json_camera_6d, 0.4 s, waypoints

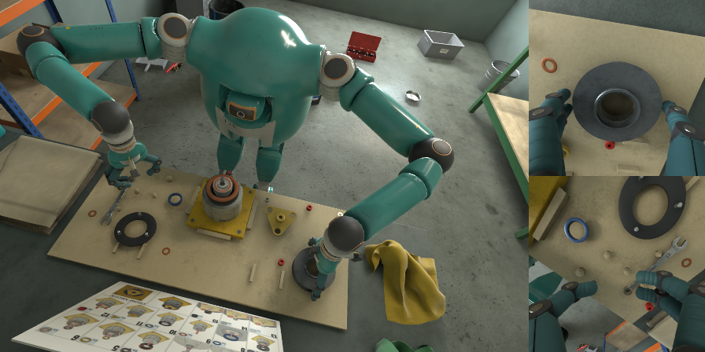R -358 8 773, -11 57 81, -83 39 -39, 47, tips 0 -33 129, 12 31 131, -12 31 130. L 138 252 739, -11 57 81, -12 80 -59, 126, tips 0 73 146, 12 -72 147, -12 -72 147. Base. Camera 766, 12 -58 -81
{"right": {"position": [-0.358, 0.008, 0.773], "rotation": [0.541, 0.722, -0.432, -0.833, 0.389, -0.392], "gripper": 0.047, "thumb": [0.000, -0.033, 0.129], "index": [0.012, 0.031, 0.131], "middle": [-0.012, 0.031, 0.130]}, "left": {"position": [0.138, 0.252, 0.739], "rotation": [0.986, 0.164, 0.022, -0.120, 0.802, -0.586], "gripper": 0.126, "thumb": [0.000, 0.073, 0.146], "index": [0.012, -0.072, 0.147], "middle": [-0.012, -0.072, 0.147]}, "base": [0.000, 0.000, 0.000]}

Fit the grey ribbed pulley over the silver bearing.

{"right": {"position": [-0.358, 0.008, 0.773], "rotation": [0.541, 0.722, -0.432, -0.833, 0.389, -0.392], "gripper": 0.047, "thumb": [0.000, -0.033, 0.129], "index": [0.012, 0.031, 0.131], "middle": [-0.012, 0.031, 0.130]}, "left": {"position": [0.138, 0.252, 0.738], "rotation": [0.986, 0.165, 0.023, -0.120, 0.801, -0.586], "gripper": 0.107, "thumb": [0.000, 0.061, 0.146], "index": [0.012, -0.061, 0.147], "middle": [-0.012, -0.061, 0.147]}, "base": [0.000, 0.000, 0.000]}
